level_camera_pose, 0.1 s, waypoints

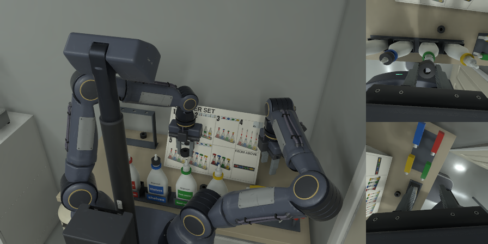R 284 753 832, 0 100 0, 23 0 -97, 52. L 4 774 930, -1 100 0, 96 1 -28, 34. Base. Camera 1891, 0 57 82, 100 1 0
R571688458500600500523500403052 L501694483499600500596501472034 B500500500

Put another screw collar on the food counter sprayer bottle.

L502695481500600500597500476000
